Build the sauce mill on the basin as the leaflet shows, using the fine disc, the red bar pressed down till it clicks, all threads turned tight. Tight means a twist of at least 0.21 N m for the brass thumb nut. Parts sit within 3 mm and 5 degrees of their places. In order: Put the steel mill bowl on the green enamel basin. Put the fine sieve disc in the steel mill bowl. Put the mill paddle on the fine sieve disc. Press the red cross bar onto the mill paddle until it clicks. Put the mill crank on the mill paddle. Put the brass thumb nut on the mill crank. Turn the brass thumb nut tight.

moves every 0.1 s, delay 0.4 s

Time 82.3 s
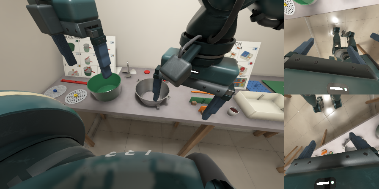C545 R523551290500600499411500546110e593506266 L468534306501600500588499453110e395492287

hold
B503501504
B512505514
B524510529
B536516544
B546521556
B553524565
B558527572
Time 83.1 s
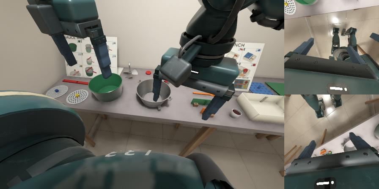C545 R523551290500600500411500546110e594506265 L468534306501600501588500453110e396492288

B559528575
B559528575
B557527571
B552525565
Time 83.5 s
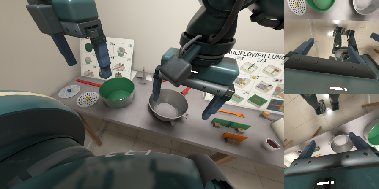C545 R523551290500600500411500546110e594506260 L468534306501600500588499453110e397492287

B544521555
B535515544
B524510530
B512505515
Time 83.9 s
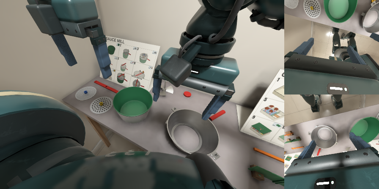C545 R523551290500600499411500546110e594506261 L468534306501600500588499453110e397492286

hold
hold
hold
hold
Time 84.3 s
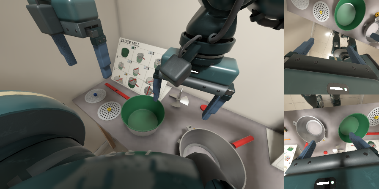C545 R523551290500600499411500546110e593506264 L468534306501600500588499453110e396492287

hold
hold
hold
R507503502499505500460 L496502507500498500460
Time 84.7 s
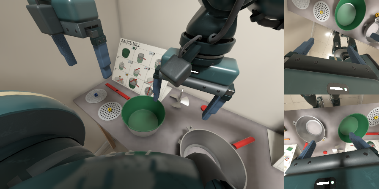C545 R523551290500600499411500546110e593506266 L468534306501600500588499453110e395492287

R515508504497511500460 L490506515500494500460
R525518507494519500460 L483516526500490500460
R531528508492526500460 L477525533500486500460
R534536509492530500460 L475533536500484501460
R533539508491531498460 L476538536500483501464
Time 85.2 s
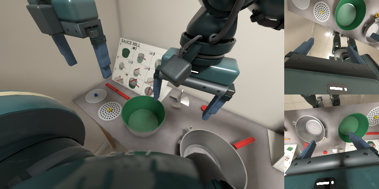C545 R523551290500600499412500548110e594507266 L467534307501600500589499454105e395493288

R532541507490531497461 L477541534500483501500
R531541508490531496500e513517494 L477542533500483501500e489540510
R531541508491531495500 L478543532501483501500e492530504
R532540508491530494500 L478544531501483501500e493521499
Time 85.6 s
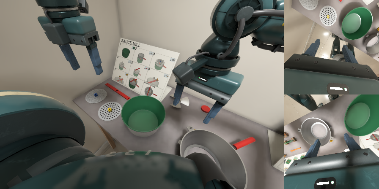C545 R535562293498599489433506574074e602513263 L459543319501600500596499471069e390504292

R534538508490529494500 L478544530501483501500
R534532508490527493500 L479544531501483501500
R528522507493521494500 L479545531501483501500
R520511505496514495500 L478545531500483501500
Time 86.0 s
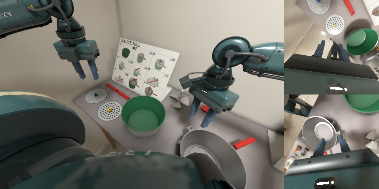C545 R548579297495597477473521594038e608521260 L450561333501600499600499495042e385519296

R510504503498507498500 L478543531501483500500
R503501501 L478542532501484500500
L477540533501484501500
L478537532501484501500
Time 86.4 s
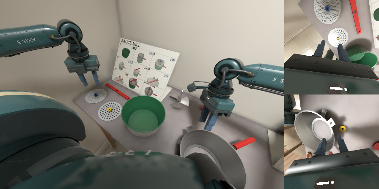C545 R561592300493594466512535593035e610528260 L441579346500600500598500519042e384525296

L483527526501488500500
L489516518500492500500
L495507509
L498502503
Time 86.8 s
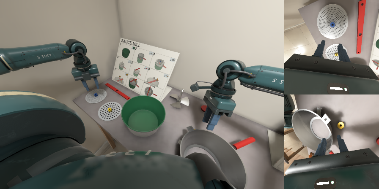C545 R564593301492593464518536591035e611528259 L432596359500600500591500542042e385535301

hold
hold
L500500500
hold
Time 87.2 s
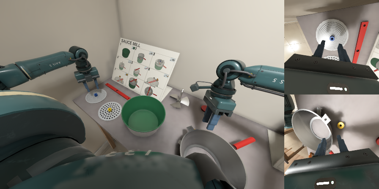C545 R564593301492593465518536591035e611528259 L427604367500600499585500553042e387546303

hold
R499505498
R497510496500500499500
R497518493
R497522491
R498522491500501500500
R499518493
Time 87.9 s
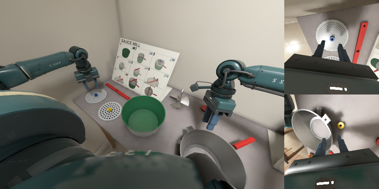C545 R564594301493593465518536591035e611529259 L427605367500600500585500553042e387546303

R499514495
R499510496
R500505498
R500502499
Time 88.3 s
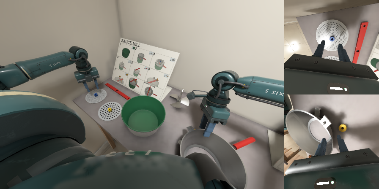C545 R562602297493593464519536591035e611532259 L427605367500600500585500553042e387546303

hold
hold
hold
R500500501500500500465
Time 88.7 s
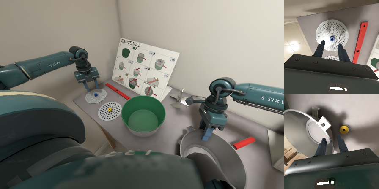C545 R562606296493593465519536591035e612535259 L427605367500600500585500553042e387546303

hold
R500500500
hold
hold
hold
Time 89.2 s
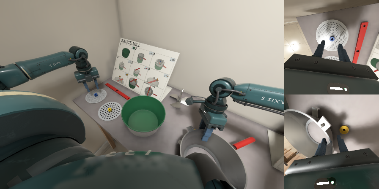C545 R562607296493593465519536591030e612535259 L427605367500600500585500553042e387546303

hold
hold
R499496500
R499489501501501500500
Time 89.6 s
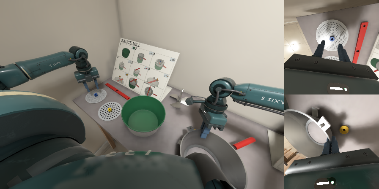C545 R562607295493593464519536591004e612535259 L427605367500600500585500553042e387546303

R497476502500505500500e501485497
R494462504499511500500e499479498
R489453508498517500500e498477498
R485450512499520500500e495478501
R479451517499521500500e490479506
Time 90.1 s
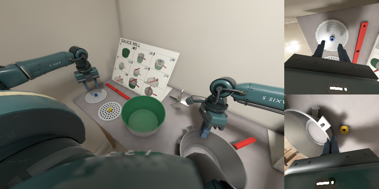C545 R562605296493594466519535592004e612534258 L427605367500600500585500553042e387546303

R473455521499520500500e484479511
R468462525499520500500e479481515
R464468528500521500500e475484518
R461475531500521501500e472487520
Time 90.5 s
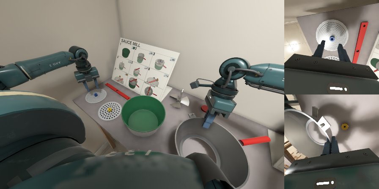C545 R558587299485593467539536585004e612525257 L427604367500600500585500553042e387546303

R459482533500520501500
R458491534500520500500
R459499534500520500500
R466505528500517501500
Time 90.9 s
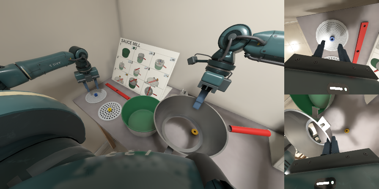C545 R545571309477593473563536569004e603517263 L427604367500600500585500553042e387546303

R477509519500512501500
R489509510500506501500
R496504503499502501500
hold
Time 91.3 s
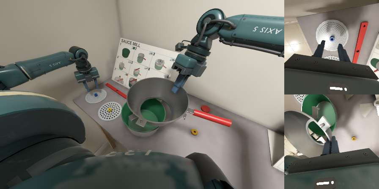C545 R530567321471594480579535550004e589514272 L427605367500600500585500553042e387546303

R500499500
R500499500500500501500
hold
hold
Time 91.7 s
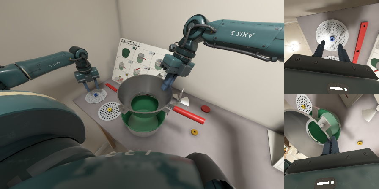C545 R521570328468594485586535538004e584516276 L427605367500600500585500553042e387546303

R500499500499500501500
hold
hold
R500499499
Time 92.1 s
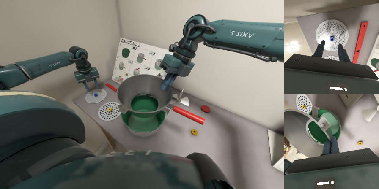C545 R521570328468593485586536538004e584516276 L427605367500600500585500553042e387546303

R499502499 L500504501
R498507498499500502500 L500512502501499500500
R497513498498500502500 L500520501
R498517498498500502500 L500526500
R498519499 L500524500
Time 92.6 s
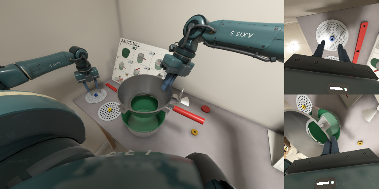C545 R521570328468593485585536538004e584516276 L427605367500600500585500553042e387546303

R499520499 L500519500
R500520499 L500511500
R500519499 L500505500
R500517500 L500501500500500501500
